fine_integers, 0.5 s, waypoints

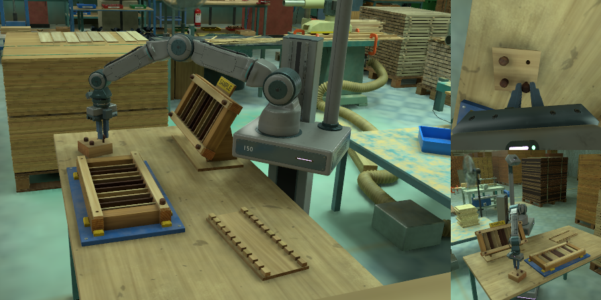R 168 -680 73, 0 1 -100, -96 28 0, 16. Base. Camera 1730 534 754, -86 -38 -35, -42 91 4
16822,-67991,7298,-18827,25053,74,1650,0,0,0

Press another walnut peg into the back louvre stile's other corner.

18294,-64012,14298,-18854,25104,76,49,5,0,-4
